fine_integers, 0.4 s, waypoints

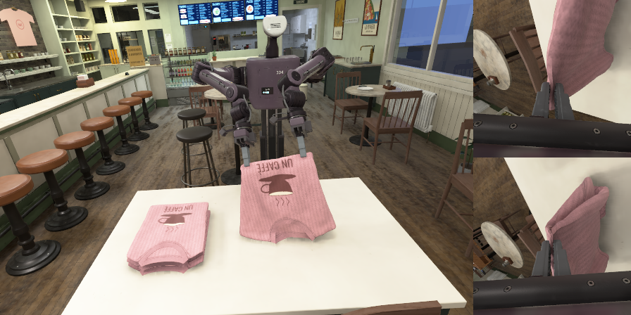R 731 -144 306, 59 9 -80, -79 25 -56, 4. L 763 57 351, 59 9 -80, -79 25 -56, 7. Base. Camera 1638 -106 752, -91 -8 -42, -5 100 -7
73069,-14365,30605,-15907,19946,-4269,444,76290,5730,35052,-15957,19937,-4207,722,0,0,0

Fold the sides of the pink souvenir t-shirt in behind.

71757,-15354,29826,-15323,20247,-4134,160,75685,4435,35100,-15294,20176,-3991,761,5,-5,0
